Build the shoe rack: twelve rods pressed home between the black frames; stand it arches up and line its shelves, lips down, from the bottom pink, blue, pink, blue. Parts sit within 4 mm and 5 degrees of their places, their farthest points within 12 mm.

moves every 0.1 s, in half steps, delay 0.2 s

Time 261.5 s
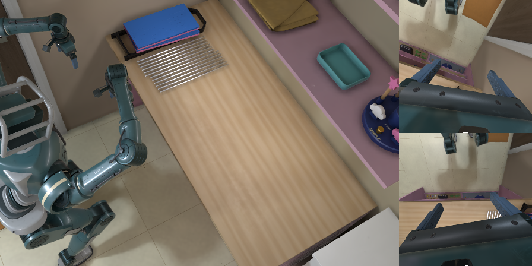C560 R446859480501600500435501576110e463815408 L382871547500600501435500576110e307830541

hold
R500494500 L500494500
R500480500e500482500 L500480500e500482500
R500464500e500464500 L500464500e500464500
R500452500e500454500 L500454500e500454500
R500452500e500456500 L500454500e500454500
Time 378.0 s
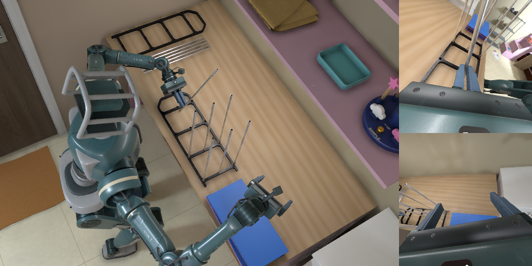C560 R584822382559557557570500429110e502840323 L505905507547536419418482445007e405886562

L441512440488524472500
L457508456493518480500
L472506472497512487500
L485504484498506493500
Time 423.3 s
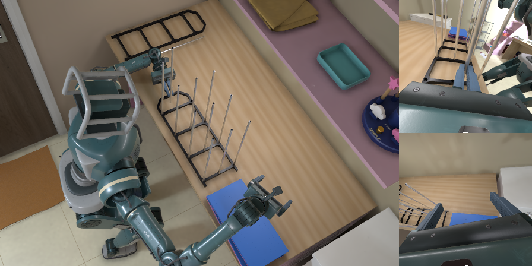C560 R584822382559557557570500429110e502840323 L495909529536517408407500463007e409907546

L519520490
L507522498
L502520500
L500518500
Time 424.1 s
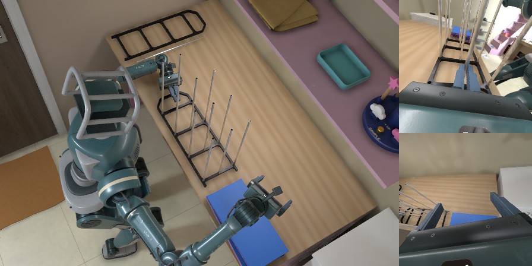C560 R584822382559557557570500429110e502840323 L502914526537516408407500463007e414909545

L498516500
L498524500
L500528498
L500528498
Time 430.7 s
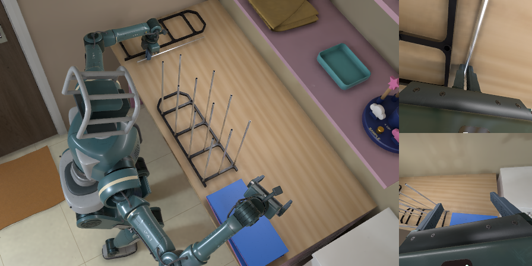C560 R584822382559557557570500429110e502840323 L463931602485598491548500412007e407868568

L562462466492520473500
L588468452489530462500e509516498
L605468442485534453500e516532496
L613462436484538449500e524540494
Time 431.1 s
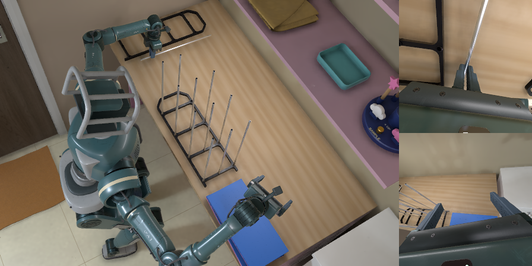C560 R584822382559557557570500429110e502840323 L470923598495599489540492409007e406867569

L616460434485538447500
L616458434485538447500
L614458434484538449500
L607460434484538449500
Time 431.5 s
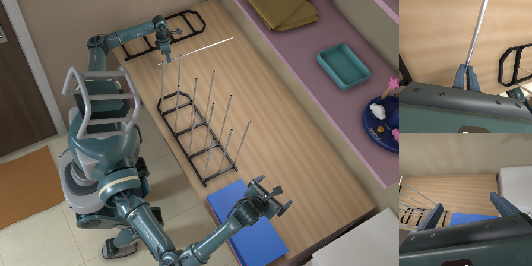C560 R584822382559557557570500429110e502840323 L496915583529592473503471404007e414877567

L597464434484538449500
L575470432485538447500
L549478430485538447500
L520492429486538449500
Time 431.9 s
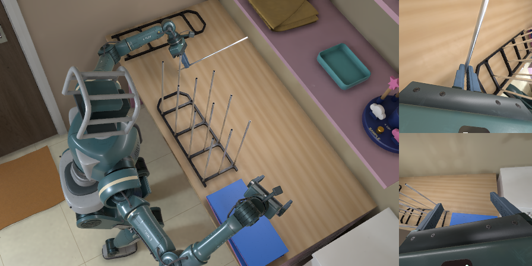C560 R584822382559557557570500429110e502840323 L518907569549572452465466413007e426886563

L495500429484538449500e495556464
L473508427484538451500e484560459
L456514429485538451500
L452516436486534455500
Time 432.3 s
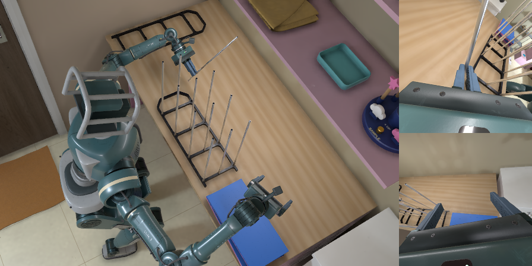C560 R584822382559557557570500429110e502840323 L521905556556549433435475428007e426894558

L457514448489530462500
L469510461492522473500
L480508474496514484500
L487504484496508491500
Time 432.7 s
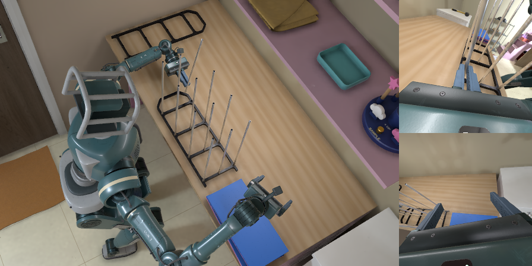C560 R584822382559557557570500429110e502840323 L511908542548522415414496450007e421905549

hold
hold
hold
hold
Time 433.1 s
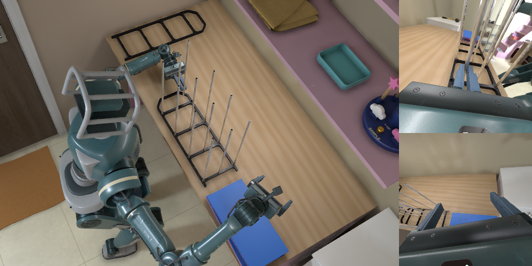C560 R584822382559557557570500429110e502840323 L509908539545517412411500454007e421907548

hold
L511502497
L524504494
L540506487
L549508484
L538514487
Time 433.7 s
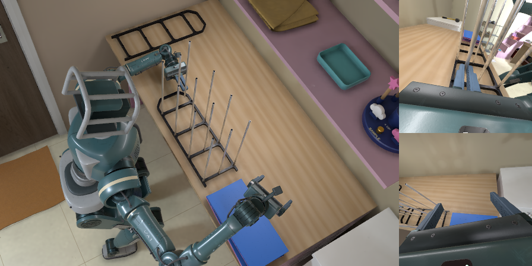C560 R584822382559557557570500429110e502840323 L511909538545517412411500454007e423907548

L520518495502500500500
L506522500
L502520500
L500518500
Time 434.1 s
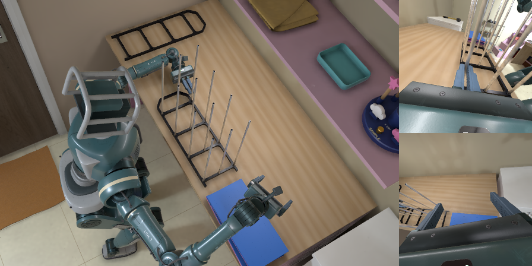C560 R584822382559557557570500429110e502840323 L519912536545517412411500454007e430907547

L500516500
hold
hold
hold
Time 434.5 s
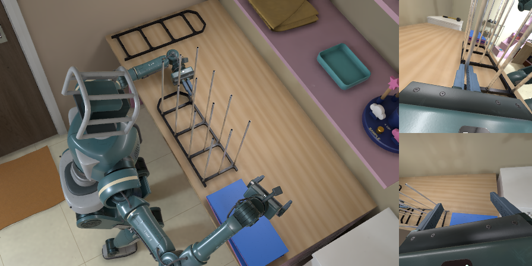C560 R584822381559557557570500429110e502840323 L519914536545517412411500455007e430908546

hold
L500516502
L500524502
L500528500
L500526500
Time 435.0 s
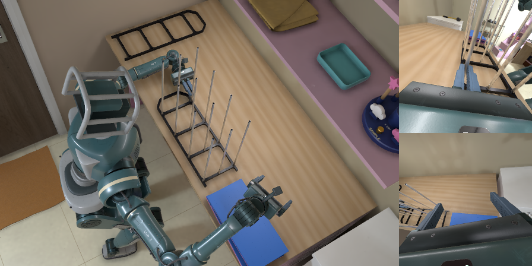C560 R584822381559557557570500429110e502840323 L519915536545516412411500455007e431908546

L500526500
L500524500
L500514500
L500502500
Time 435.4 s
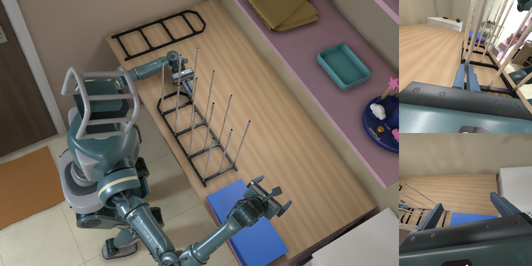C560 R584822381559557557570500429110e502840323 L519916536545515412411501455007e431908545

L500500500
hold
hold
hold
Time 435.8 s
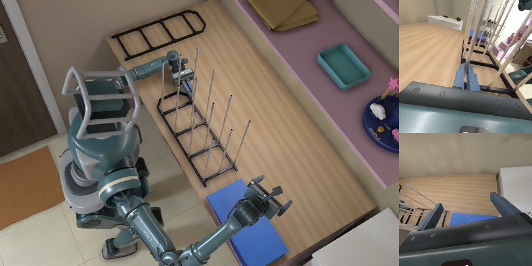C560 R584822382559557557570500429110e502840323 L519916536545517412411500455007e430908546

L500500500502500500519
hold
hold
hold
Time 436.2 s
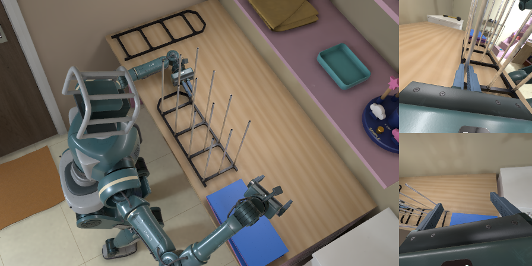C560 R584822382559557557570500429110e502840323 L519916536545517412411500454013e430908546

L500500502
L497498505
L492494515
L483488535
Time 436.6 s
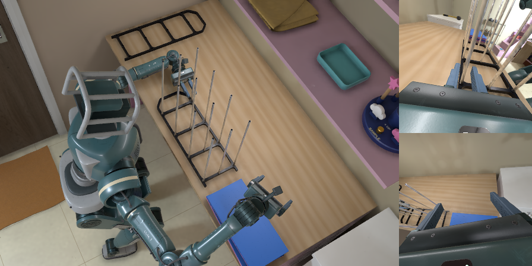C560 R584822382559557557570500429110e502840323 L519916536545518412411500454026e430907546

L480482555499496498500
L501472568498482493500
L531466574499464487500
L560462575498450483500e503510488
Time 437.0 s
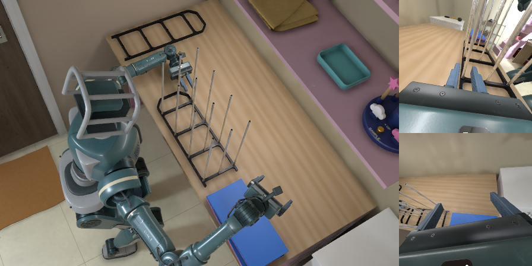C560 R584822382559557557570500429110e502840323 L516913544547517413412501452026e429905549

L577462573497440481500
L583462570497438479500
L578464569497440479500
L565466560497448481500
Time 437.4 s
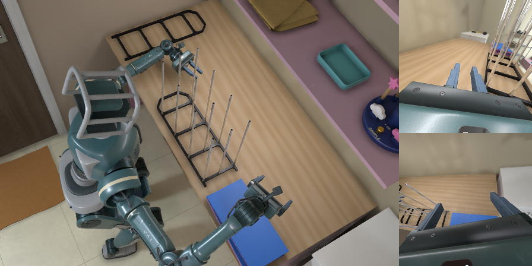C560 R584822382559557557570500429110e502840323 L531904562580506441441510420026e430907546

L550474548498458485500
L535482534500472492500
L522490520499484496500
L510496509499492498500
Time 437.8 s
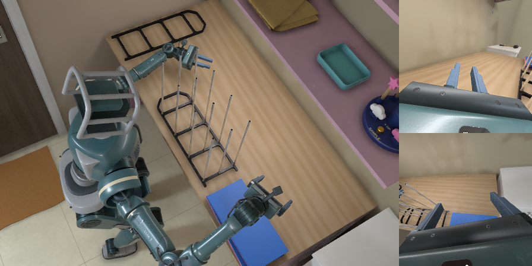C560 R584822382559557557570500429110e502840323 L542898572595496468468514406026e434910542

hold
hold
hold
hold
hold
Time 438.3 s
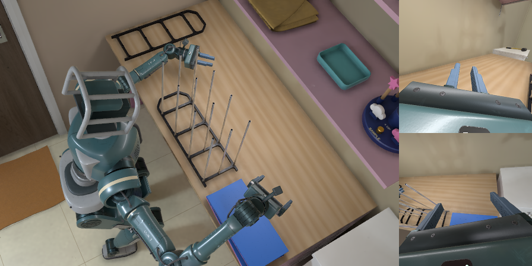C560 R584822382559557557570500429110e502840323 L544898573596495471472514405026e435911541

L501498502500498498500
L505496505501494496500
L508494508501490496500
L512492511501488494500e498502500
L513490516502484492500e496500501
L514490520502480492500e496502499
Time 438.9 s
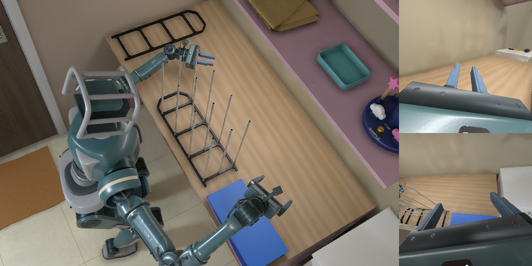C560 R584822382559557557570500429110e502840323 L544897574597493475476515404026e435911540

L515488524502476492500e497504497
L515490529502472490500e497504497
L513490530502468490500e495504495
L510494533502466492500e495504495
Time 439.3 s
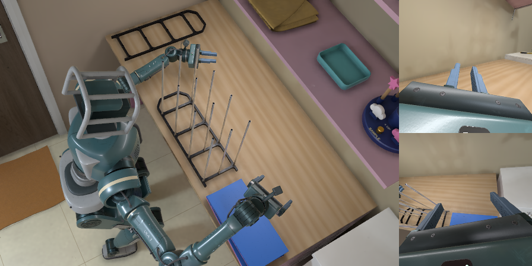C560 R584822382559557557570500429110e502840323 L548894579599487491493518402026e434912540

L506496534500464494500e495506495
L501502537499460496500e495506495
L497508538499458498500e494506492
L490516539498456501500
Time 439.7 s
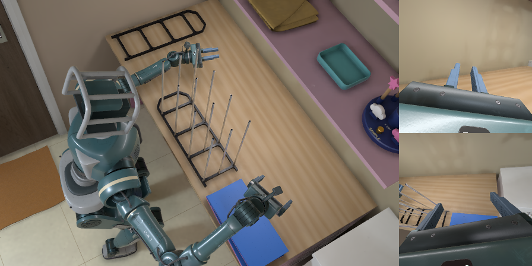C560 R584822382559557557570500429110e502840323 L550893586597482516519518403026e433913539

L483522537495454505500
L474528537494452507500e493506494
L463534540491452510500e496506491
L451540546487450511500e496506493
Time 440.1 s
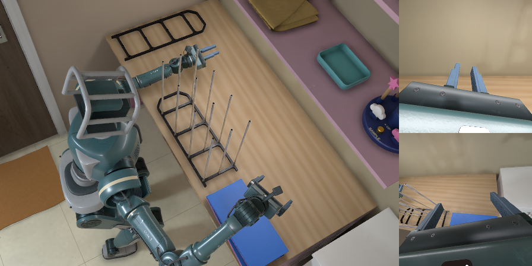C560 R584822382559557557570500429110e502840323 L547897594587484546548517414026e432914538

L436538550483448510500e495502497
L423538553479446509500e494502499
L409534558478444507500e496500501
L397532557476442504500e495500505
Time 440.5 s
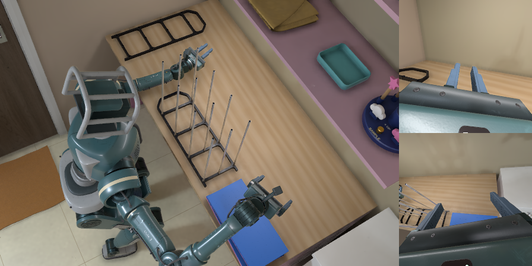C560 R584822382559557557570500429110e502840323 L536904604565496576575514436026e430915537

L387528554475440502500e497498505
L380524550474440498500e497496505
L376518543475440494500e496494507
L379516531475442492500e498494510
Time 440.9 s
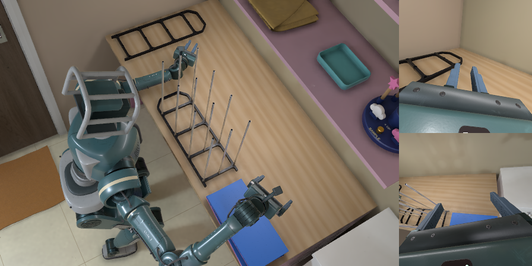C560 R584822382559557557570500429110e502840323 L514911615529513595595507470026e429914538

L386514519477444492500e498496508
L395514509479448493500e500496508
L405512501481452493500e499494506
L417510496483458494500e499494506
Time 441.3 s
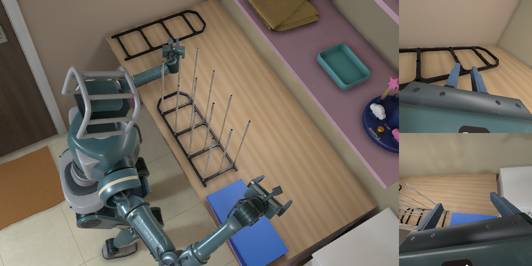C560 R584822382559557557570500429110e502840323 L490915621491529595600501509026e428913539

L430508491485464494500e499496506
L443508488489468495500e499498506
L456506487490474498500e501498504
L468504490492482498500e501498502
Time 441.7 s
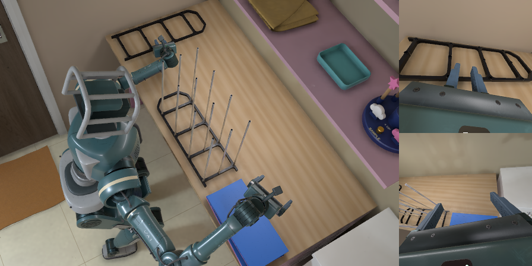C560 R584822382559557557570500429110e502840323 L473917620467541585593499537026e427913541

L477502492494488499500e500498502
hold
L496500499
L500500500500498500500
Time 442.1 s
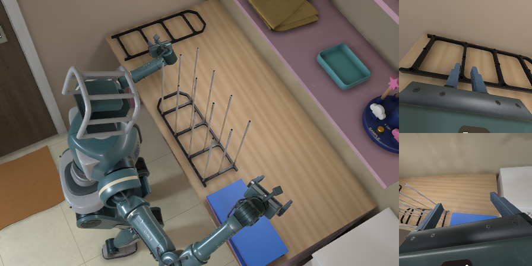C560 R584822382559557557570500429110e502840323 L467918618457545578588500548026e427912541

hold
hold
L496506507
L490514516
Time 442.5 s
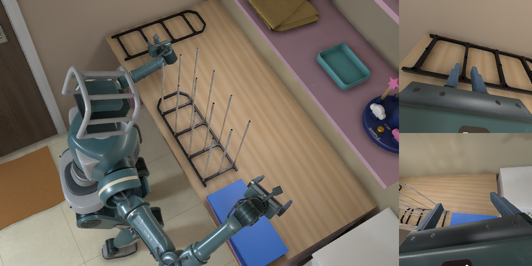C560 R584822382559557557570500429110e502840323 L467918618457545578587500549026e427912541

L483526533
L480534540
L483536535
L488532524
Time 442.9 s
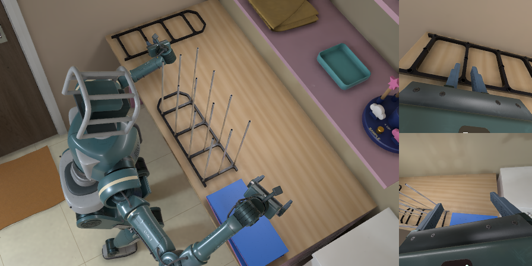C560 R584822382559557557570500429110e502840323 L464922622456546578587500549026e426912542

L493528513
L496522507
hold
L500504500
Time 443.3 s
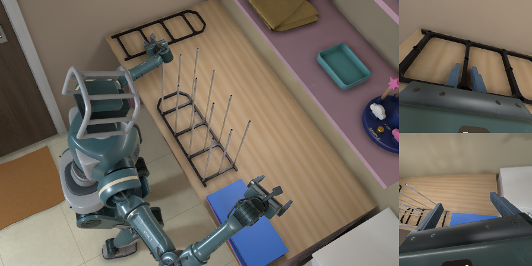C560 R584822382559557557570500429110e502840323 L462928627456545578587500549026e425912542

hold
hold
L500500500500500500474
hold
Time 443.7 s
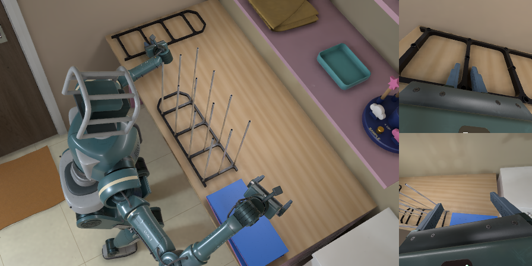C560 R584822382559557557570500429110e502840323 L462929627457545578587500549026e425912542

hold
hold
hold
hold
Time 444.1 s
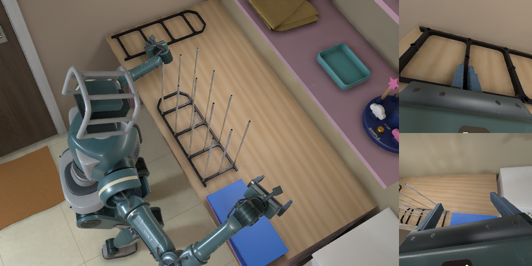C560 R584822382559557557570500429110e502840323 L462929627457545578587500549010e425912542

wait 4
L500498500
L503488495
L507474487
L515456475503502497500
L522444462504506493500
L535440443506518485500
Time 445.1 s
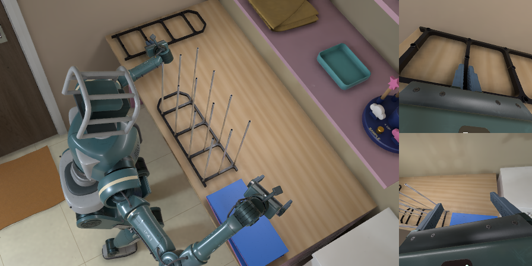C560 R584822382559557557570500429110e502840323 L463926625457546578587500549010e425912542

L545442429508528477500
L551444420509532471500
L551444420510532469500
L545450429509530473500
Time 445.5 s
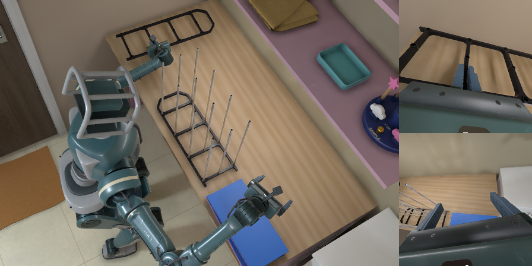C560 R584822382559557557570500429110e502840323 L471913612475546585593487535010e420915538

L537458441507524479500
L527472459506516485500e496510483
L517482473504510491500
hold
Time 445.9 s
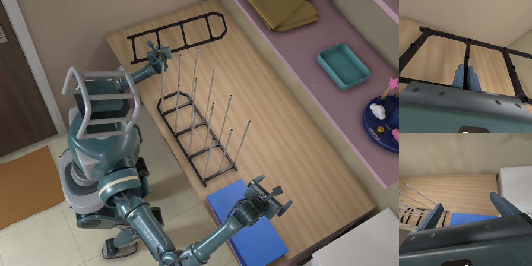C560 R584822382559557557570500429110e502840323 L479903598500544590594469515010e417917534

L503496497500502498500
L502500500500500498500
hold
L500500500
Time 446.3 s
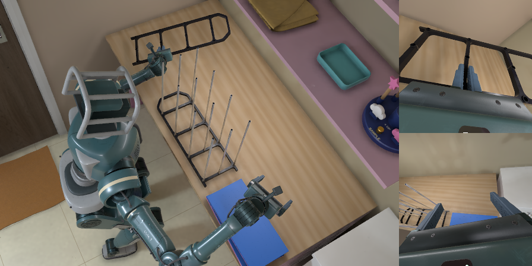C560 R584822382559557557570500429110e502840323 L481902596504543590593466511010e417918533

B499500500
B491500501
B478499503
B463498505
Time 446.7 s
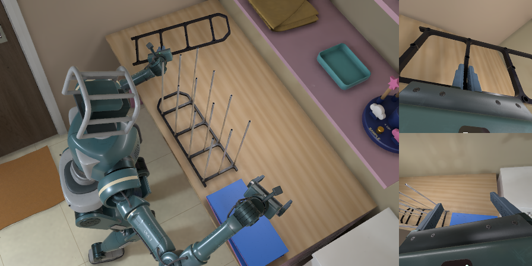C560 R584823382558558557570500429110e501840323 L480902596504543590593466512010e415918532

B451497507
B443496507
B440496508
B443496508
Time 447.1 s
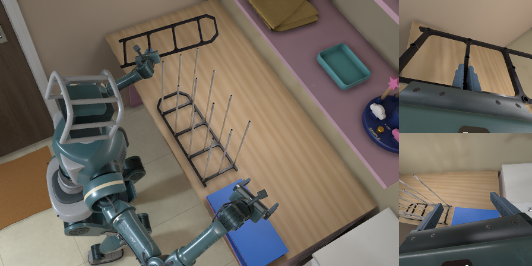C560 R567822377557558558571500430110e486840317 L459902590503543590593466513010e396918525

B449497507
B460498505
B474499503
B490499502
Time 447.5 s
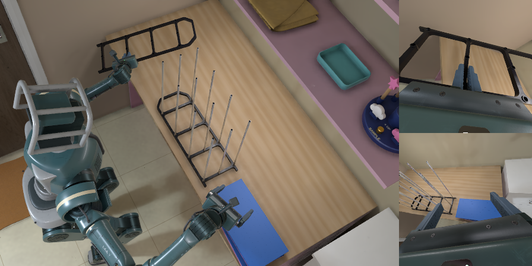C560 R547822371556557559573499431110e468840310 L436902582501543590593466515010e374918516

hold
hold
hold
hold
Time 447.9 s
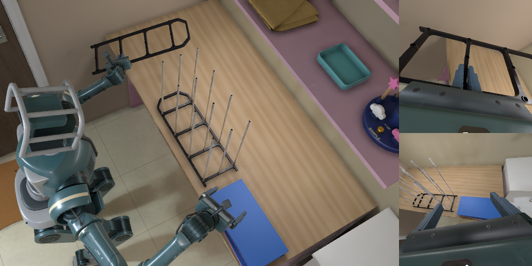C560 R545822371556557560573500432110e465840309 L433902581501543590593466515010e371918515

hold
hold
L500490498501500494500
L503478497503498488500
L507456496507498481500
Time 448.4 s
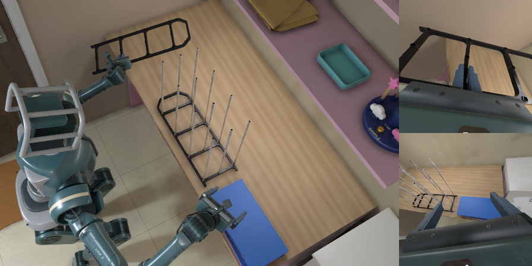C560 R545822371556557560573500432110e466840309 L433901581501542591592465515010e372918515

L510434492511496474500
L513410491514496462500
L517394488514494454500
L517384488515494448500
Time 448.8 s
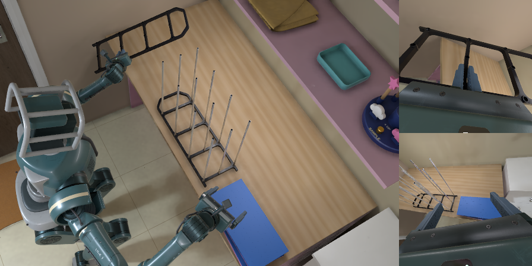C560 R545822371556557560573500432110e466840309 L435888579506536593583447515010e377918516

L518380486518494447500
L516376485518494447500
L516376485517492449500
L514376487517492449500
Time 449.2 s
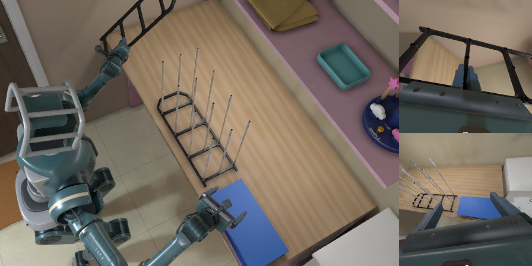C560 R545822371556557560573500432110e466840309 L439863576513521597557418511010e391914519

L514378487518494447500
L514378485518494447500
L515380481517494449500
L517384471515498448500
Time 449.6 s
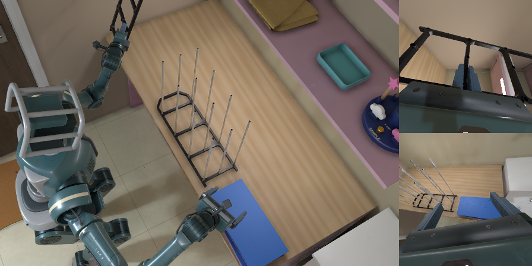C560 R545822371556557560573500432110e466840309 L441841574513507599525403504010e405908521

L519390464513502448500
L522398452511506447500
L525406442509510447500
L530418429507516448500
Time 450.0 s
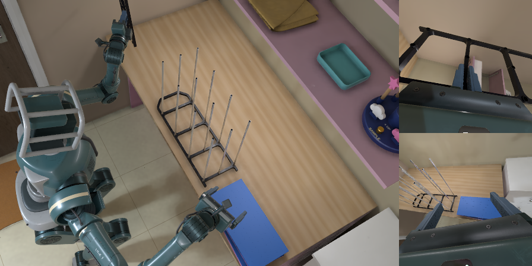C560 R545822371556557560573500432110e466840309 L446814566512492599482402494010e426892521

L533428418504522450500
L535440408503526453500
L537452400501530455500
L539464392500536459500
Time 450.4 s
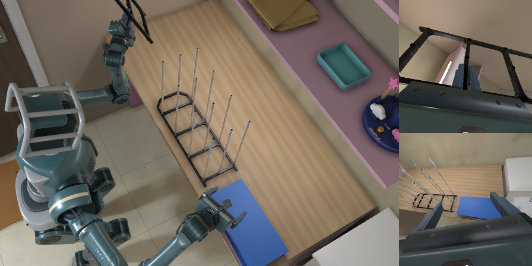C560 R545822371556557560573500432110e466840309 L452799549521482596446416496010e440882511

L541474387500538461500
L542480383501540463500
L544484381501542465500
L549490380498542467500e509510432
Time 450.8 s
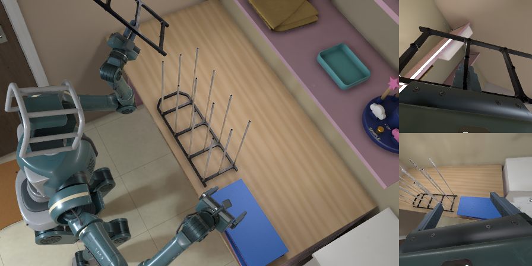C560 R545822371556557560573500432110e466840309 L461793526539474588424436515010e447879495

L556498384496542466500e501510465
L566508393495540470500e495514495
L574518403493538471500e491518504
L582528413492536475500e487528493
